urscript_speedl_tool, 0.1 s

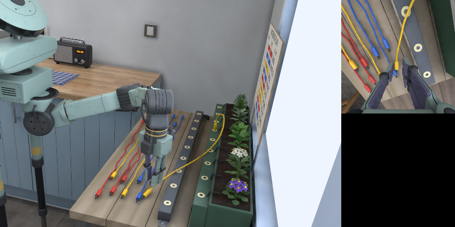R 0 564 806, 1 100 1, 81 0 -59, 21. Base. Camera 628, 4 40 92, 100 -10 0

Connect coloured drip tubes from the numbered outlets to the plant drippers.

speedl(in_tool([-0.001, -0.001, 0.009, 0.02, -0.04, 0.03]), a=5)
rq_move(211)
set_base([0.000, 0.000, 0.00])
